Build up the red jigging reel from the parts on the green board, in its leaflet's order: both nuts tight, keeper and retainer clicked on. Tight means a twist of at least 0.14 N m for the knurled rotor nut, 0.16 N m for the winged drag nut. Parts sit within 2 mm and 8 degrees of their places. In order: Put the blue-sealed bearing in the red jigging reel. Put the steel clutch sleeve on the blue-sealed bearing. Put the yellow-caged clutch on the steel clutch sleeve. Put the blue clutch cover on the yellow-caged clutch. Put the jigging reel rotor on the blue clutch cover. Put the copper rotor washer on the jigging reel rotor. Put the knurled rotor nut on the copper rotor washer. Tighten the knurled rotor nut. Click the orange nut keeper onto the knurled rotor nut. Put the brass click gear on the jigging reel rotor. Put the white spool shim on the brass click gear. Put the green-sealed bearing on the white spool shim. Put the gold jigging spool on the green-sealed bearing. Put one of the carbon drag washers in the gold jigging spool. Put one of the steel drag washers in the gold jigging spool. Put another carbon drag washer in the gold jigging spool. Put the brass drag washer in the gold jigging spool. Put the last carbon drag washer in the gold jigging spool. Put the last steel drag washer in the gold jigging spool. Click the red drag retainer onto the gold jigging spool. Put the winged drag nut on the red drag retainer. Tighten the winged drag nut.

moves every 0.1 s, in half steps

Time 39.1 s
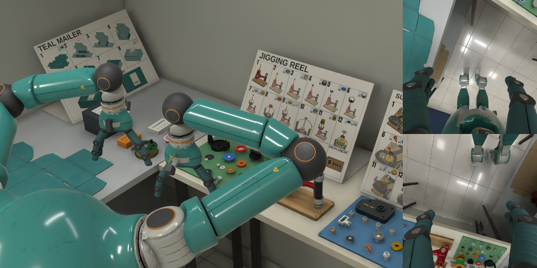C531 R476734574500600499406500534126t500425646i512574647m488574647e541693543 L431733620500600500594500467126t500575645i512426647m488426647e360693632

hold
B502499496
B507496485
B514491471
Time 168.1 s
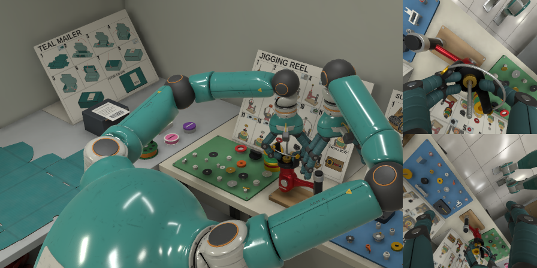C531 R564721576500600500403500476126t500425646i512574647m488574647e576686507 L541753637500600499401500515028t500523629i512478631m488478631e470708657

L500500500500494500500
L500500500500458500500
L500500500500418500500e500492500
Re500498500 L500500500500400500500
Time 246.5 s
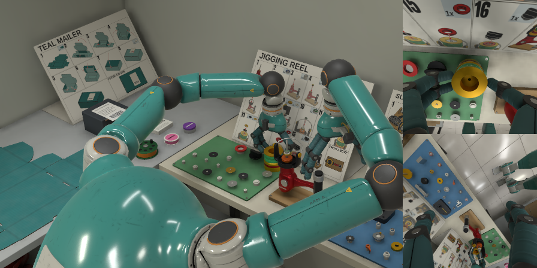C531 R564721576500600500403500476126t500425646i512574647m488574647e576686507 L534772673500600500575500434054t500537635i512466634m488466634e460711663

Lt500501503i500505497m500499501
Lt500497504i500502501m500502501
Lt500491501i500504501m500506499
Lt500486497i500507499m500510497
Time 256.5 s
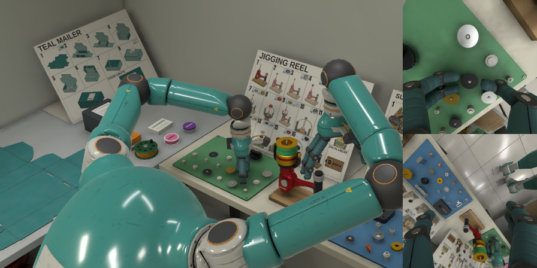C531 R564721576500600500403500476126t500425646i512574647m488574647e576686507 L511782660500600500497500400032t500525629i512477631m488476631e438711670

Lt500497500i500505500m500505500
Li500505500m500505500
Lt500497500i500505500m500505500
Lt500497500i500505500m500505500
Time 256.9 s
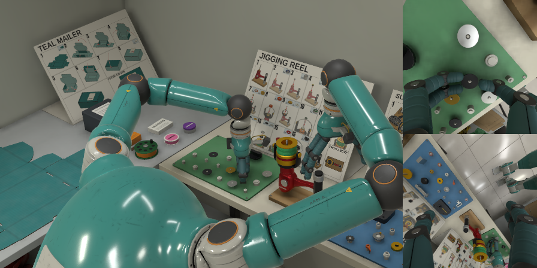C531 R564721576500600500403500476126t500425646i512574647m488574647e576686507 L511782660500600500497500400023t500522630i512482631m488482631e438711670

Lt500496500i500505500m500505500
Lt500496500i500505500m500505500
Lt500500499i500501499m500501499
Lt500498498i500502498m500502498
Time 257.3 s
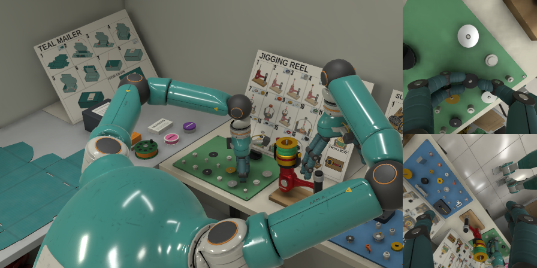C531 R564721576500600500403500476126t500425646i512574647m488574647e576686507 L510781660500600500497500400019t500521630i512485631m488485631e438710670

Lt500497498
Lt500496498i500504499m500503499
hold
hold
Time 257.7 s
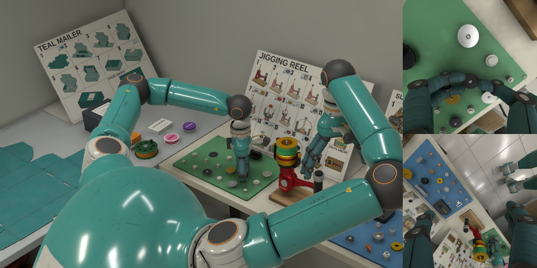C531 R564721576500600500403500476126t500425646i512574647m488574647e576686507 L510782660500600500497500400019t500521629i512485631m488485631e438711670

L500492500
L500484500500496500500
L500478500500482500500
L500474500500470500500
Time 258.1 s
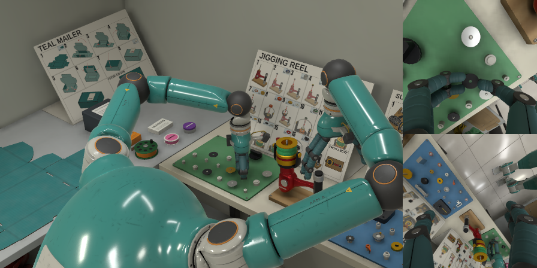C531 R564721576500600500403500476126t500425646i512574647m488574647e576686507 L510778660500600500506500400019t500521629i512485631m488485631e437709670

L501466502500466500500
L501458502500464500500
L500448500500464500500
L502440499501464502500e502468493
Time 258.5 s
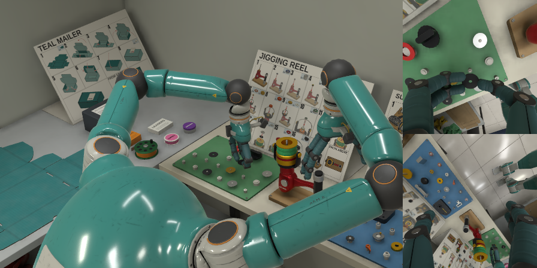C531 R564721576500600500403500476126t500425646i512574647m488574647e576686507 L510770660500600500529500404019t500521629i512485631m488485631e436706669

L505436496501464502500
L509434495500464500500
L511434489500464500500
L514434486500466500500
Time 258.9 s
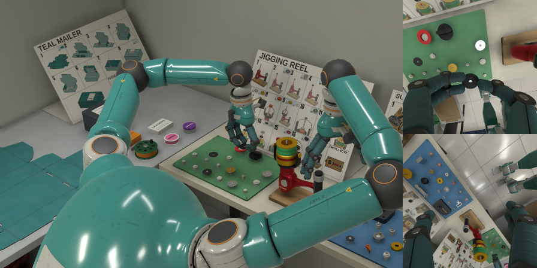C531 R564721577500600500403500476126t500425646i512574647m488574647e576685507 L512753658500600500557500418019t500521629i512485631m488485631e438699668

L521438481500466500500
L526444477498464501500
L532450473500464500500
L537454468500464500500
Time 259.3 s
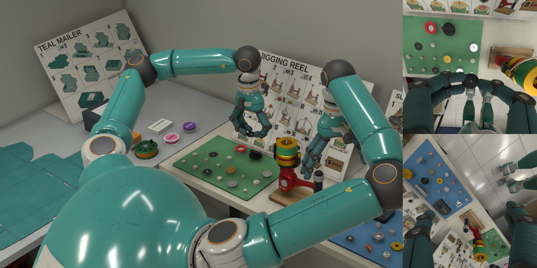C531 R564721576500600500403500476126t500425646i512574647m488574647e576685507 L519741653500600500577500436019t500521629i512485631m488485631e445694665

L541462463501466502500e547472478
L544470459500466500500
L548480458500464500500
L548486458500464500500
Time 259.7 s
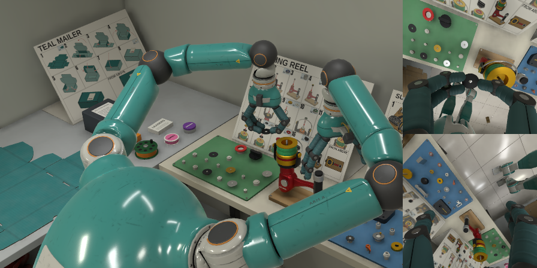C531 R564721576500600500403500476126t500425646i512574647m488574647e576686507 L529735644500600500591500459019t500521629i512485631m488485631e456689660

L547494456500464500500
L544498459499464498500
L538502466499464498500
L530502473500466500500
